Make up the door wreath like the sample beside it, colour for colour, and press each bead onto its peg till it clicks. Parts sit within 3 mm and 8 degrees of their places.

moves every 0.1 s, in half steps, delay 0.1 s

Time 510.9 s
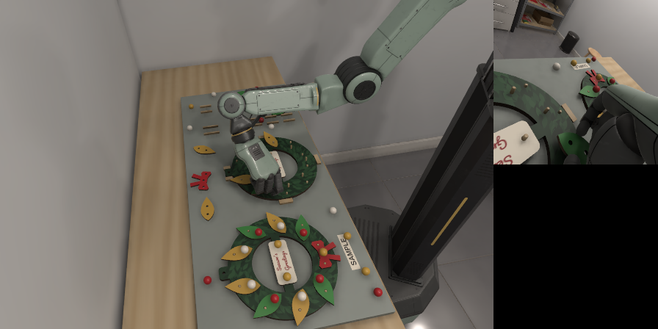C546 R507685403501600498557498418018t523530629i523581631m508553582r486550573e569620440

R500506500
R500506502
R500506502
R500508500
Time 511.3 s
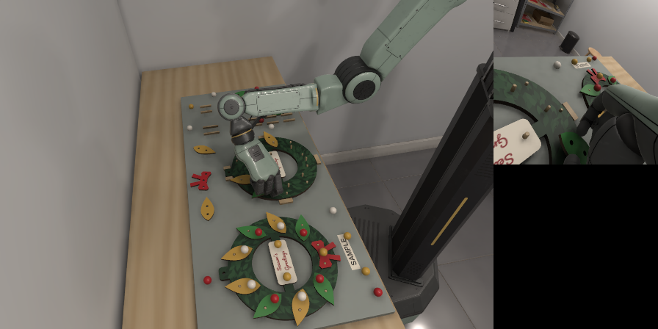C546 R507686403501600498557498418017t523530629i523581631m508553582r486550573e568620440

R500508500
R500508500
R500508500
hold
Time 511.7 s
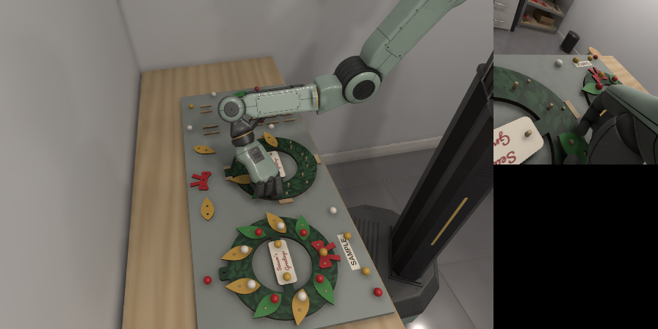C546 R507688403501600498558498418017t523530629i523581631m508553582r486550573e568620440

hold
Ri500498499
Rt500501500i500499500
Rt500499500i500501500
hold
Rt500498500i500502500
Rt500498500
Rt500496500i500503500
Rt499495501i499503500
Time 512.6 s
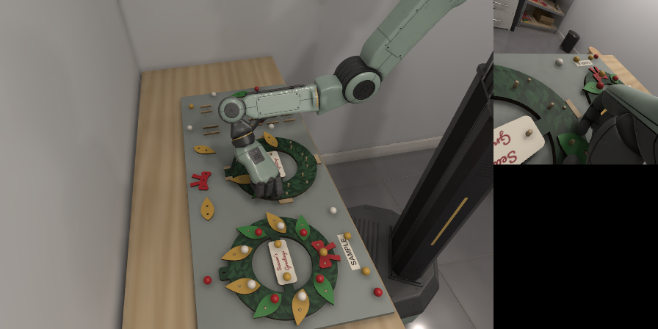C546 R507689403501600498557498418020t523529629i523583631m508553582r486550573e568620440

Rt499495500
hold
R500496500
R498476500
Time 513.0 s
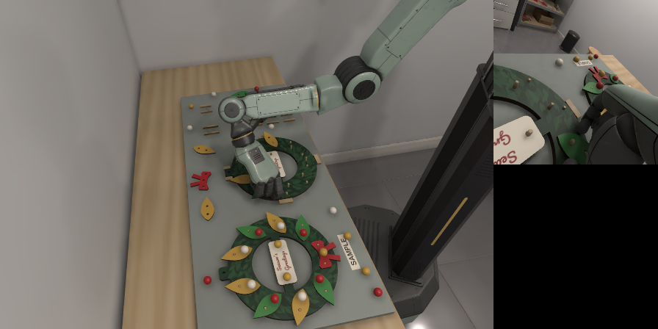C546 R507689403501600498557498418026t523524629i522586631m508553582r486550573e568620440

R496456499500504500500
R487456496500520500500t500502500i500501499m500500503r500499503
R479466492498536500500t500503500m500500505r500499505
R471482491498548500500m500500506r500499505
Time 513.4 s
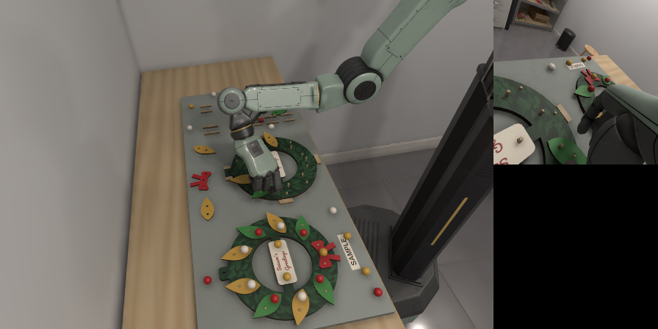C546 R506682403500600498555498416027t523523629i522586631m508553582r486550573e570620440

R465496488500556500500
R462500488500560500500m500500503r500499502
R463500488500560500500
R463500488500560502500r500500501
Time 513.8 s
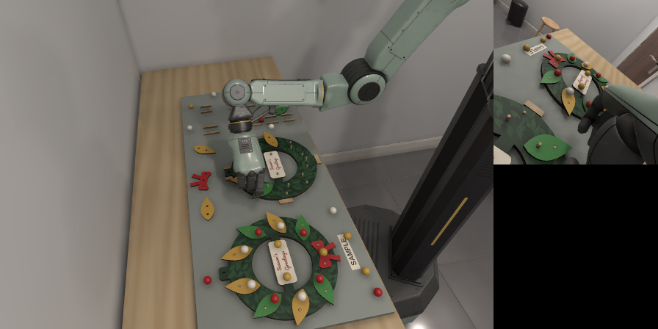C546 R498679400500600498513498401024t523526629i522587630m508552589r486549579e574623442

R462500486500560502500
R462500486500560502500
R464500486500560502500
R463500488500560502500
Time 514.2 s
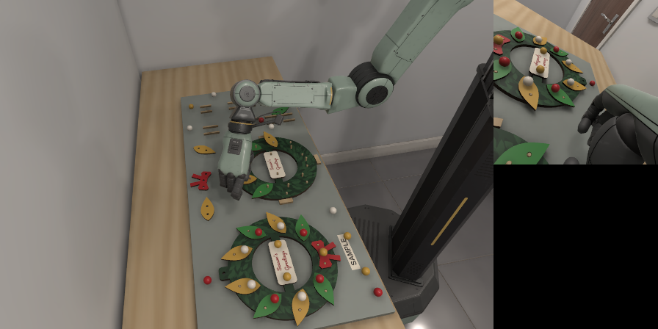C546 R490679398500600498473498404024t523526629i522587630m508552589r486548580e579626442

R462500488500558502500
R464502486500558502500
R464502486502560502500
R463500488502558502500
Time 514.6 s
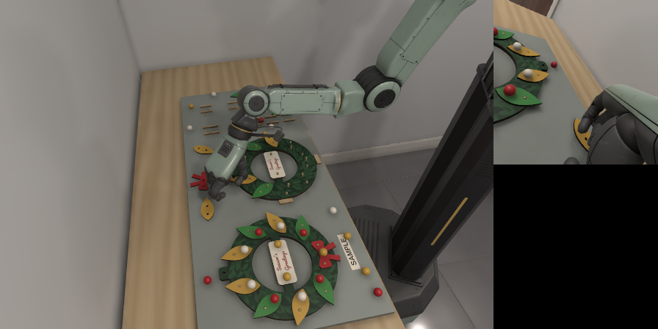C546 R481679395499600498429498429024t523526629i522587630m508552589r486548580e583627439

R464498486500556502500
R466500486500554502500
R467502489502552502500
R473508489502542502500
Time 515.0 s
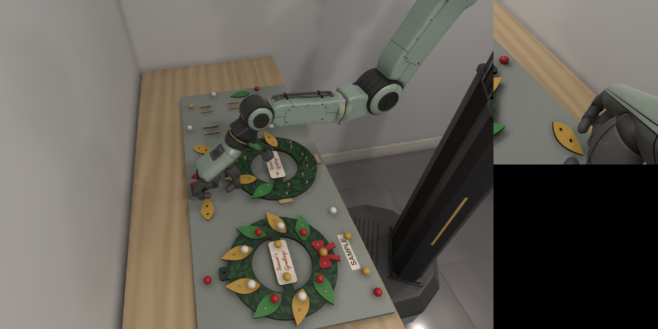C546 R473679392499600498406498466024t523526629i522587630m508552589r486548580e582626435

R479516492502532500500
R488516496502518500500
R496506497502506502500
hold
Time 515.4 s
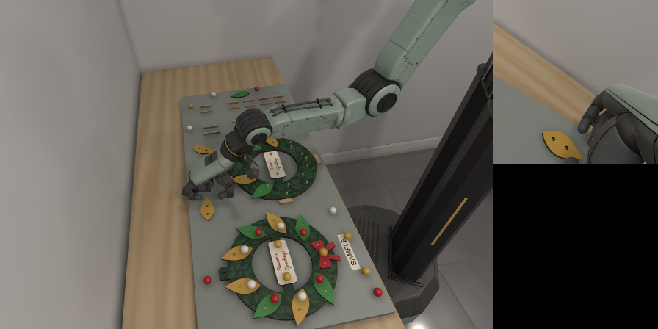C546 R468681390498600499400498490024t523526629i522587630m508552589r486548580e579624431

hold
hold
hold
R491510490t500501500
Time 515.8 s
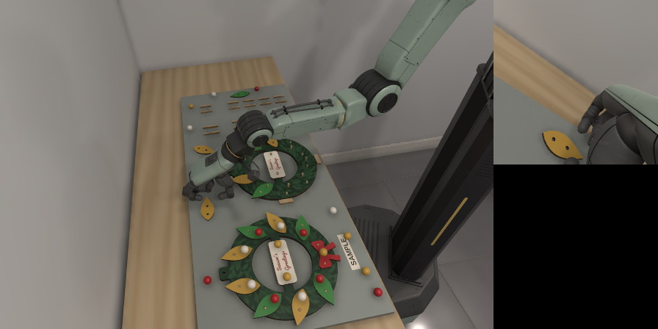C546 R469681390497600500400497491024t523526629i522587630m508552589r486548580e579624431

R483522481i500499500
R485528481
R492530488
R497528495
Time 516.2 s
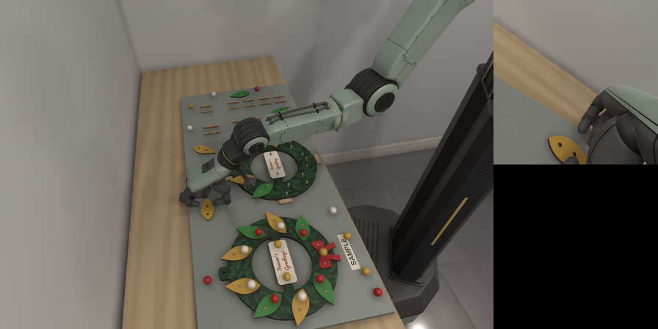C546 R466686387498600500400498491023t523527629i522586630m508552589r486548580e576622428

R500522500
R500518500
R500516500
R500508500
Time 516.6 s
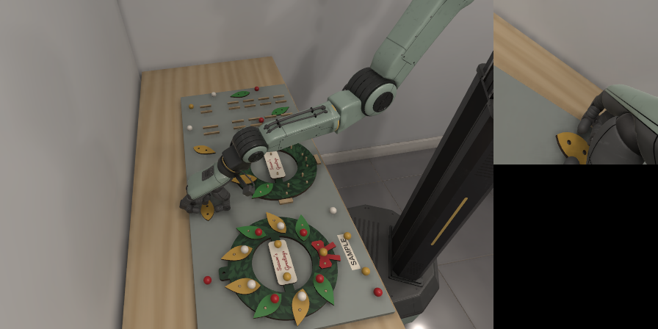C546 R466691386498600500400498491023t523527629i522586630m508552589r486548580e574621428

hold
Rt500500501
Ri500500501
Rt500501501i500499501
Rt500505500i501495500
R500506500500500498500
Ri501495500
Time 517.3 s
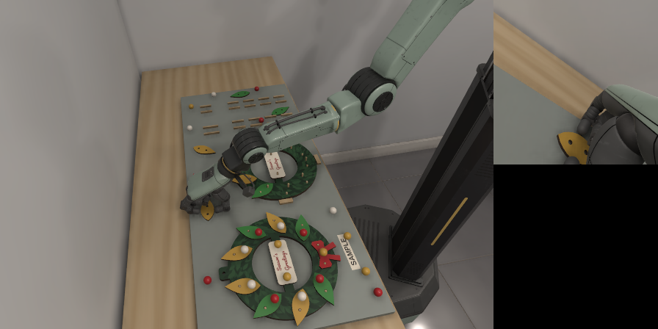C546 R465691386497600500400497491022t522527629i523584631m508552589r486548580e574621428

Rt500501500i500495500
Rt500499500i500499500
Rt500502499i500497499m500500497r500500497
Ri500498499m500500496r500500496
Rt500504499i500496499
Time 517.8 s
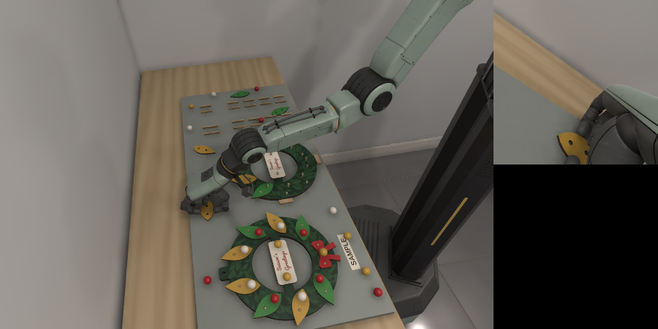C546 R465692386498600500400498491018t522529629i523581630m508552589r486549579e574621427

Rm500500496r500500497
Rm500500496r500500497
hold
Rm500500496r500501497
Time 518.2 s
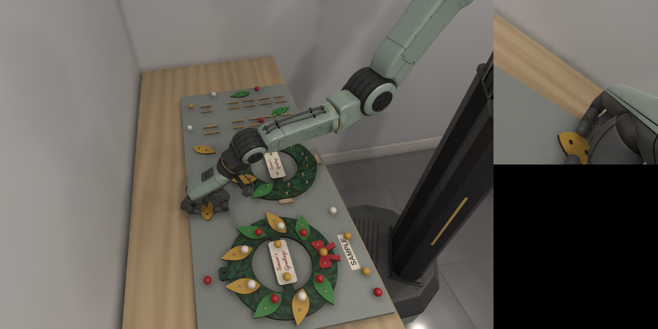C546 R465692386498600500400498491018t522530629i523581630m508552583r486549574e574621428

hold
R502498502m500501497r500501497
R502486502
R502466502r500501498
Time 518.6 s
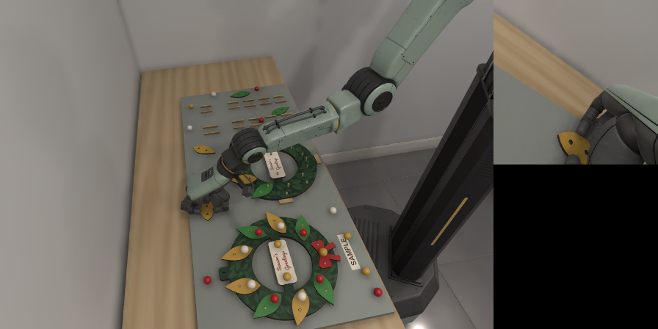C546 R465691386498600500400498491018t522530629i523581631m508553579r486550571e574621428

R503450507500494500500
R511448522500478500500
R518456535500464500500
R521476544500456500500
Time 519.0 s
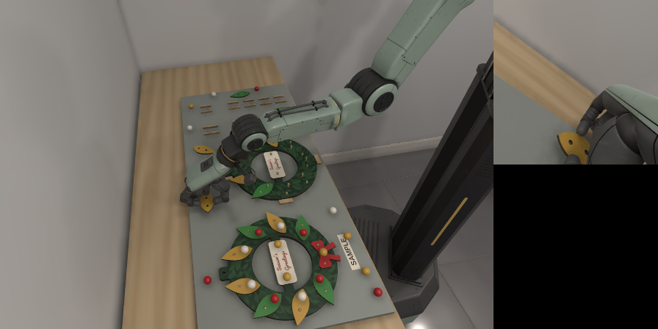C546 R466683387498600500401498487018t522530629i523581631m508553578r486551569e577623430

R521492546500452500500
R522500548500450498500
R524502549498448498500
R524502551498448500500
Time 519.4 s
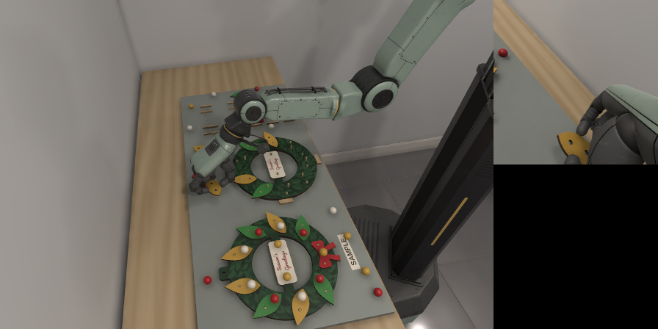C546 R471679398498600500414498450018t522530629i523581631m508553578r486551569e580626438

R524502553500446500500
R525500555500444498500
R525500557498442498500
R527502557500440498500
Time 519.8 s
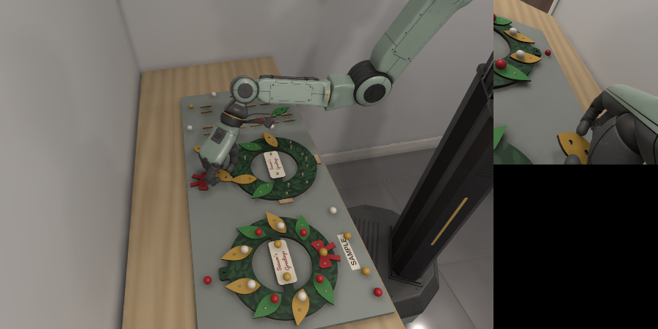C546 R477679410498600498441497419018t522530629i523581631m508553578r486551569e578625445

R527500557500440498500
R527500557501440496500
R527500557501440496500
R525502555501442496500
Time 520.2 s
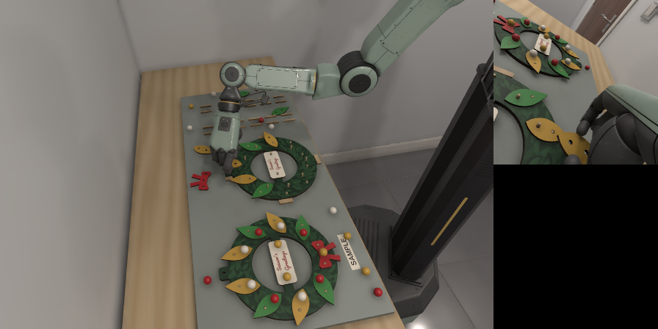C546 R483679422499600497483497401018t522530629i523581631m508553578r486551569e569621451

R524508551500448498500
R521514542500456498500
R514528527503472496500
R506534513502486498500
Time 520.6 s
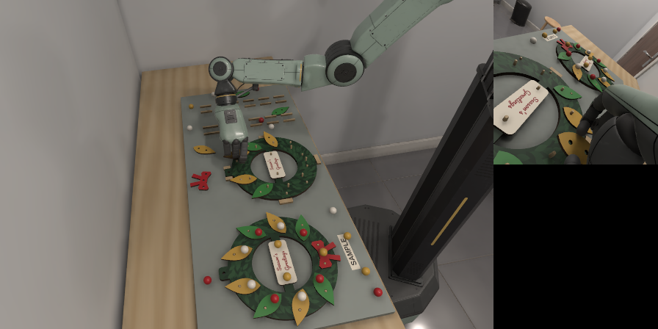C546 R488680432500600496519496402018t522530629i523581631m508553578r486551569e561615455

R503520505
hold
hold
hold
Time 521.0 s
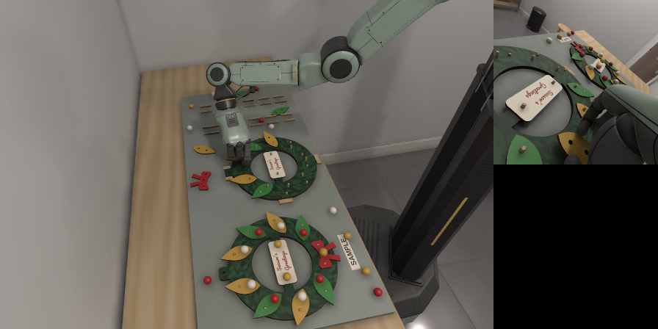C546 R489685435501600497529497404018t522530629i523581631m508553578r486551569e559613455

hold
R500502500
hold
R500502500
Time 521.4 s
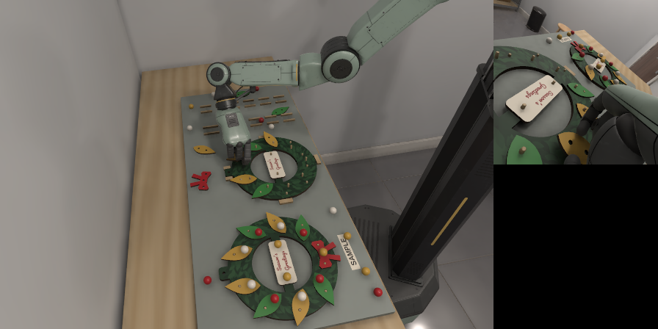C546 R489685435501600497529497404018t522530629i523581631m508553578r486551569e559613455

R500504500
R500506500
R500506500
R500506500
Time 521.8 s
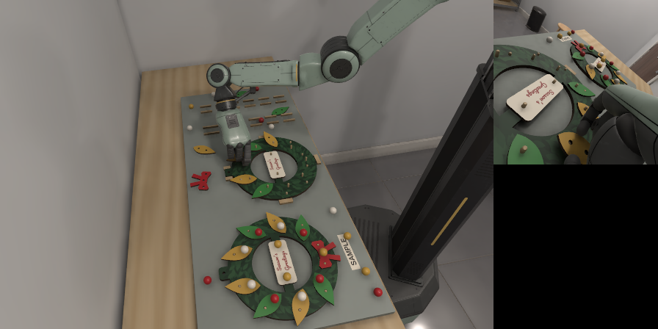C546 R489686435501600497529497404018t522530629i523581631m508553578r486551569e559613455

R500506500
R500508500
R500508500
R500508500
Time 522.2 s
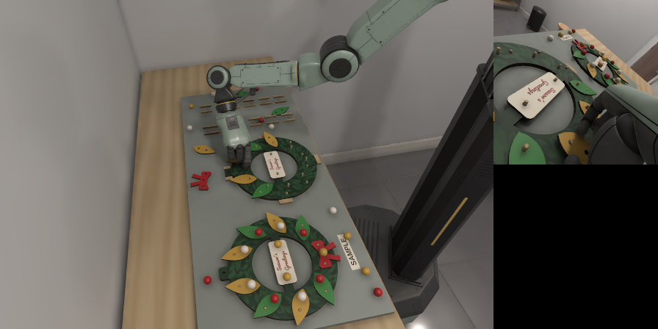C546 R489687435501600497529497404018t522530629i523581631m508553578r486551569e558613455

R500506500
R500504500
hold
hold
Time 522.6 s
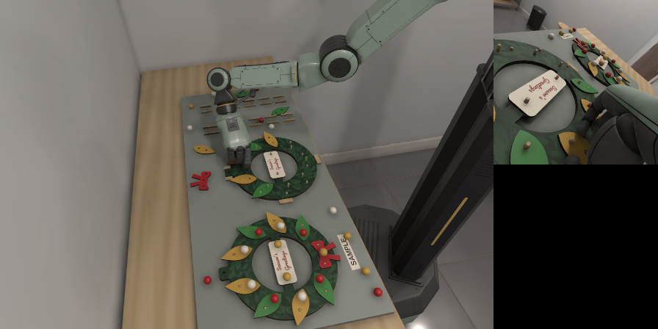C546 R489689435501600497529497404018t522530629i523581631m508553578r486551569e558612455

Rt500501499i500498499
Rt501500500i500499500
Rt500499500i500501500
hold
Rt500498500i500502500
Rt500498500i500502500
Rt500495500i499505500
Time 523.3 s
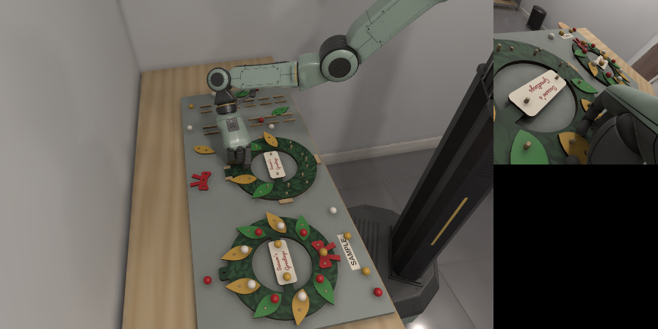C546 R489689435501600497529497404020t522529629i523583630m508553578r486551569e558612455

hold
Rt499496500i499504500
hold
R500488502
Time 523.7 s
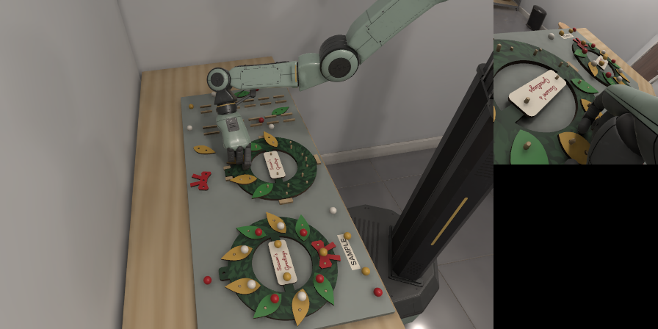C546 R489689435501600497529497404027t522524628i522587630m508553578r486551569e558612455

R498468502m500499511r500498511
R485456508500508500500t500503500i500497500m500499510r500498509
R465456518500520498500t500501500i500499500m500500509r500499508
R447460528500528498500
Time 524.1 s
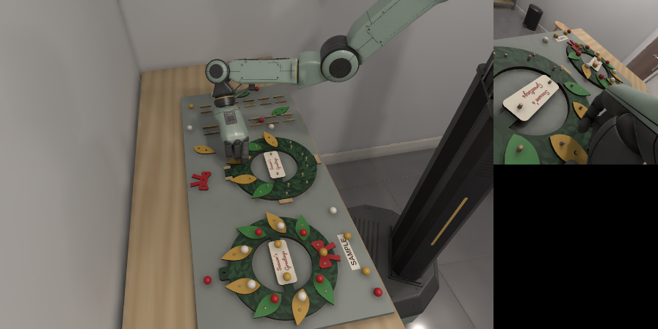C546 R487682436501600497524497403026t522525629i522587630m508552588r486548578e558613456

R438460532500532500500t500501500m500500501
R440458533500534500500
R440452533500534502500
R440448533502534502500i500499500
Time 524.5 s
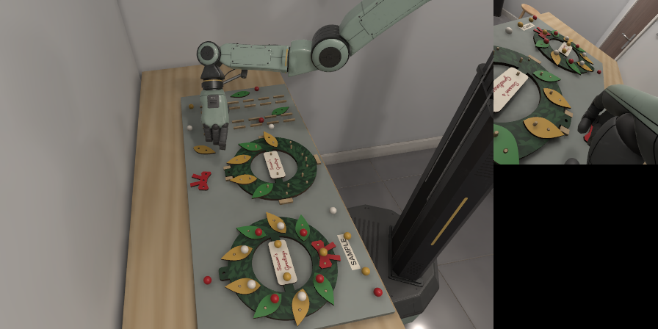C546 R473673443501600497500497400025t522526629i522587630m508552590r486548580e553607460

R438448530502534500500
R440450531500534500500
R444454529500530502500
R456462523502524502500
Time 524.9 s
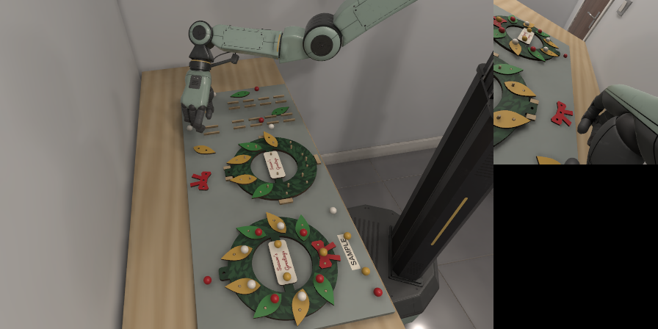C546 R461663449500600498476498403024t522526629i522586630m508552590r486548580e547601464

R465468518502520500500
R478478513500514502500
R491492505500506502500
hold
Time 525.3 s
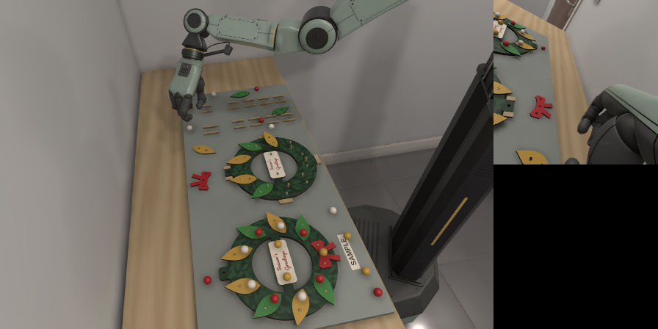C546 R453655454499600498461498408024t522526629i522586630m508552590r486548580e544597466

hold
hold
R500504500
R500514500e498514500
R500530500e500532500
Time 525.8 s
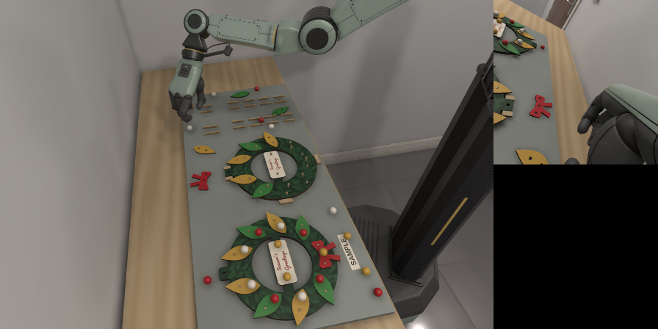C546 R453656454499600498461498408024t522526629i522586630m508552590r486548580e544598466

R500544500e500540500
R500550500e500540500
R500546500e500538500
R502540500e500538500
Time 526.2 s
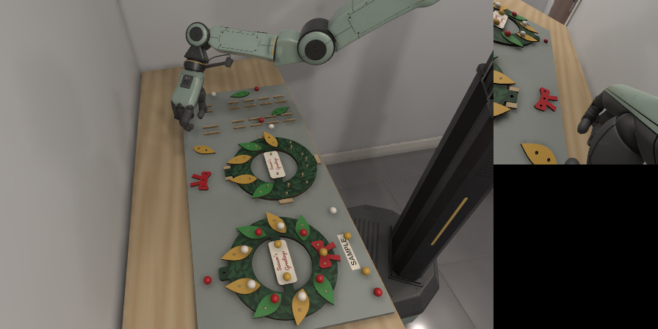C546 R453666454499600498461498408024t522526629i522586630m508552590r486548580e544605466

R500532500e500536500
R500532500e500536500
R500536500e500536500
R500536500e500536500
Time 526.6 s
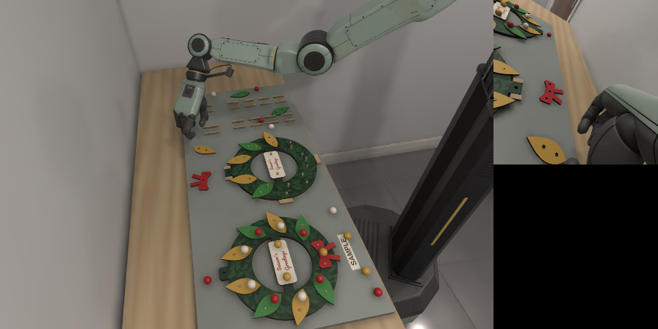C546 R453673454499600498461498408024t522526629i522586630m508552590r486548580e544613466

R500536500e500536500
R500530500e500536500
R500518500e500534500
Re500518500
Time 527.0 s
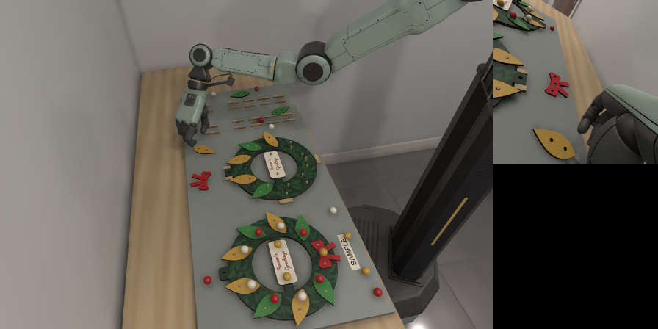C546 R453682454499600498461498408024t522526629i522586630m508552590r486548580e544621466

hold
hold
hold
hold
hold
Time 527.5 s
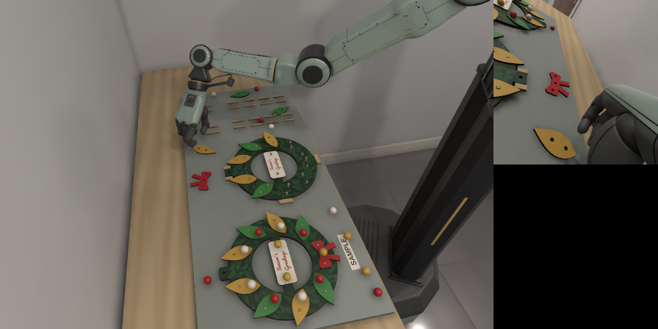C546 R453682454499600498461498408024t522526629i522586630m508552590r486548580e544624466

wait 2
R508510489t500501500
R515522480
R513530480
R506530487
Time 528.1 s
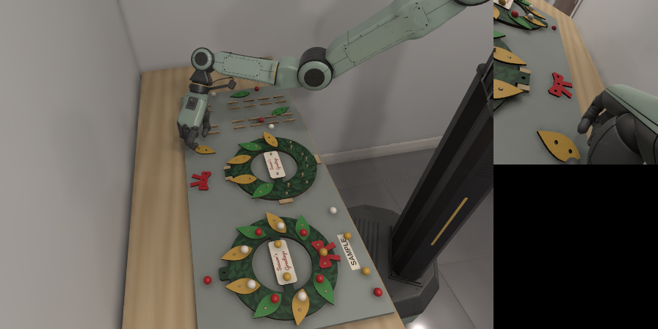C546 R455684452499600498461498408023t522527629i522586630m508552590r486548580e546626464

R503528494
R502524500
R502518500
R500516500
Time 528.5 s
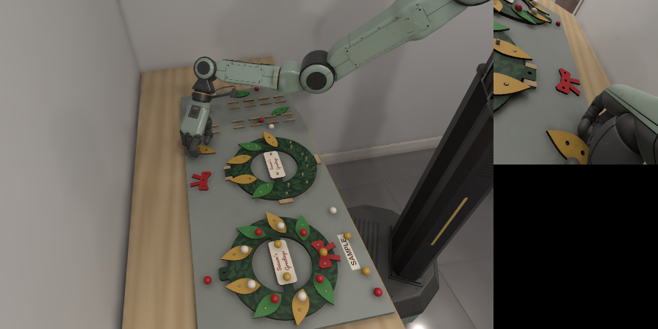C546 R456690450499600498461498408023t522527629i522586630m508552590r486548580e547627464

hold
R500506500
hold
Rt501500501
Rt500502501i500499501
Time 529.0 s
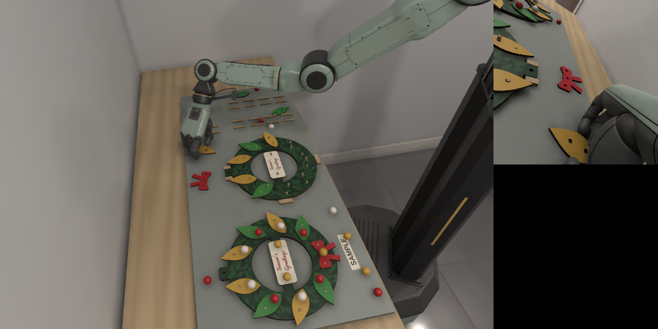C546 R456691450499600498461498408023t522527629i522586630m508552590r486548580e547627464

Rt500505500i500496500
hold
Ri500495500
Rt500503500i500496500
Rt500501500i500499500
Ri500499500m500500499r500500499
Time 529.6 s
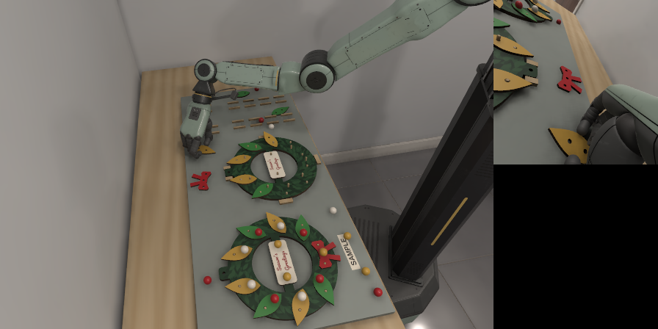C546 R456692450499600498461498408018t522530628i523582630m508552590r486548580e547627464

Rt500502499i500497499m500500496r500500496
hold
Rt500503499i500496499m500500496r500500496
Rm500500496r500500497
Rm500500496r500500497
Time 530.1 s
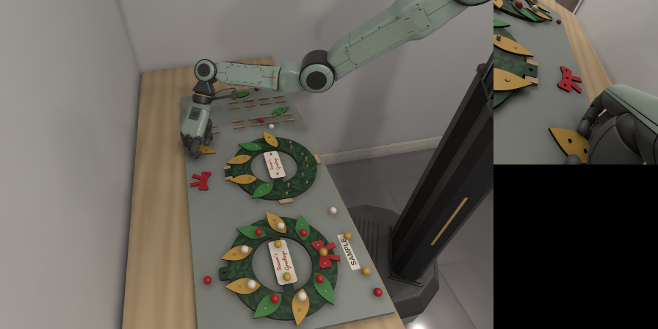C546 R456692450499600498461498408018t522530628i523582630m508552585r486549575e547627464

Rm500500496r500501497
hold
R502498500m500501497r500501497
R502486498
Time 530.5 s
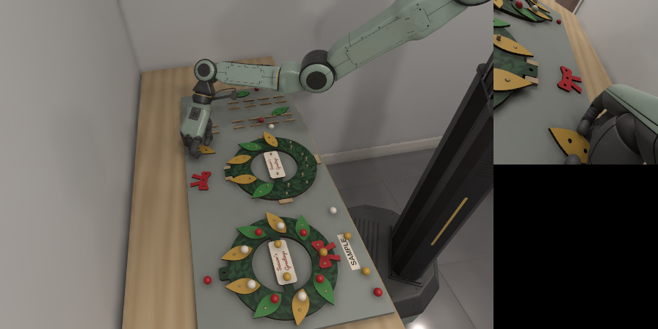C546 R456692450499600498461498408018t522530628i523582630m508553580r486549572e547627464

R503468496500502500500
R507454495500506500500
R520456487500512500500
R532468479500518498500
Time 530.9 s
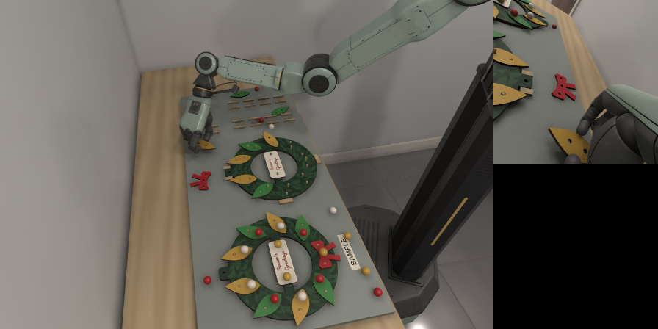C546 R457684449499600498458498409018t522531628i523582630m508554578r486550570e549629463

R537474474500522498500
R541484470500526500500
R550494466500532500500
R557498461498534500500
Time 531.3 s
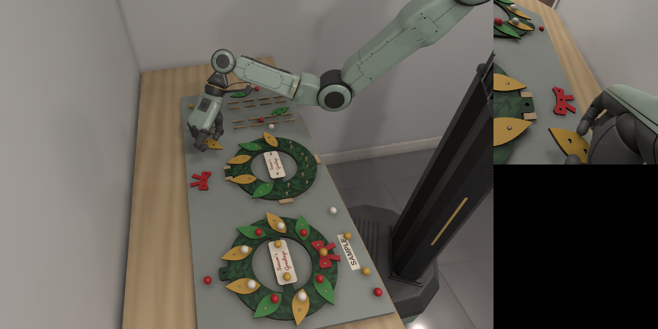C546 R466679443499600499442498419018t522531628i523582630m508554578r486550570e560640459

R562498458500538500500
R569500453500542500500
R574502447500546500500
R578502446500548498500
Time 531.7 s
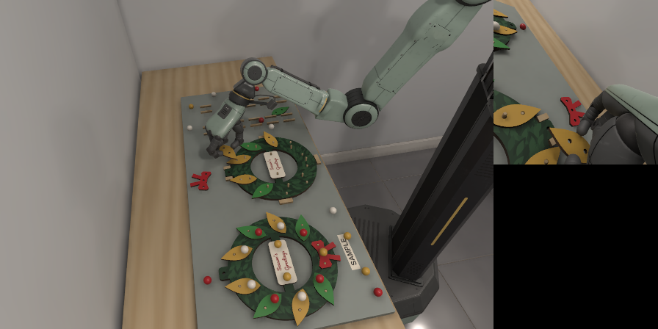C546 R478679435498600499423498437018t522531628i523582630m508554578r486550570e580652452

R580502444500548500500
R580502444500548500500
R578500446500548500500
R576500448500546498500
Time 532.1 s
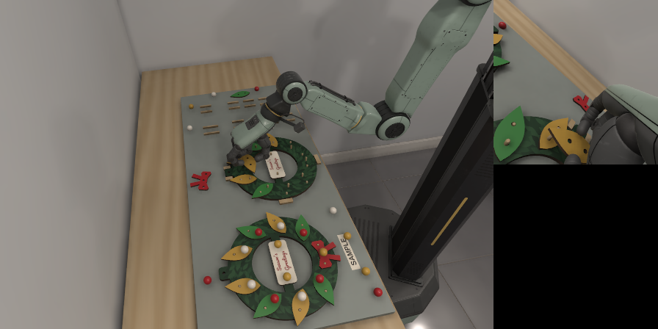C546 R498679421497600500403497474018t522531628i523582630m508554578r486550570e602659446

R573502449498546498500
R569502451498544500500
R567502452500542500500
R562508456500538498500
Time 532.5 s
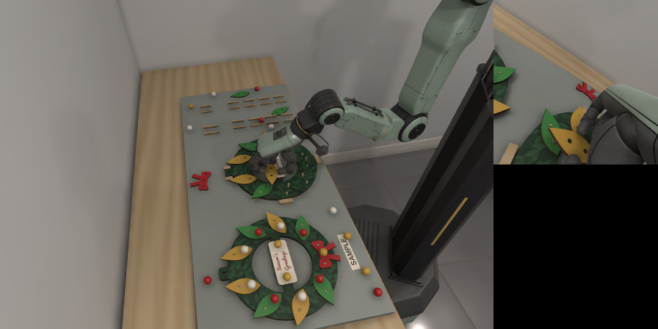C546 R514679410497600501400497509018t522531628i523582630m508554578r486550570e615661445

R551520464500532498500
R530534477500520498500
R514534488500510498500
R505518497
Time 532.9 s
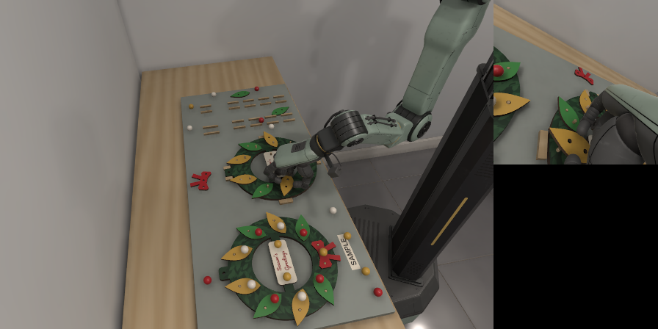C546 R523684403497600502404497529018t522531628i523582630m508554578r486550570e618661446

hold
R500500500498498498500
hold
hold
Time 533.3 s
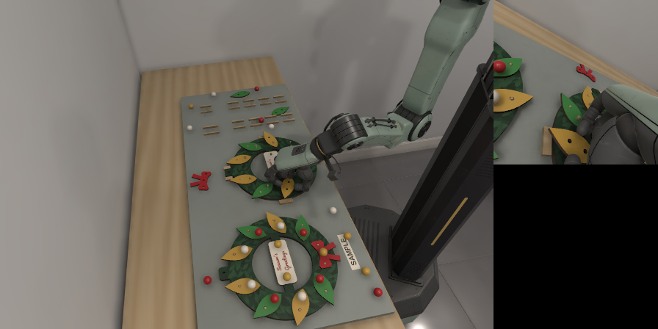C546 R524685403498600501404498529018t522531628i523582630m508554578r486550570e619661446

R500502500499498504500
R502502500501498508500
R502502500
R500504500499500504500
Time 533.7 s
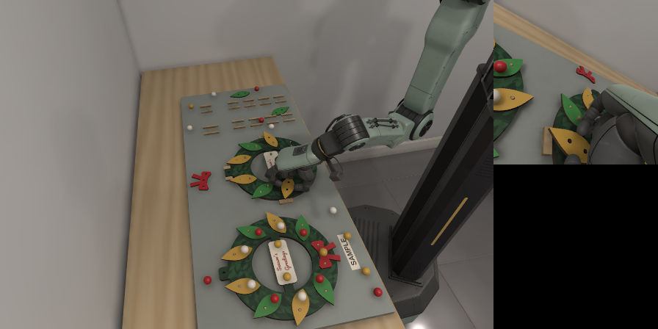C546 R524686403495600501404495528018t522531628i523582630m508554578r486550570e620661447

R500506500
R500506498
R500506498
R500508500
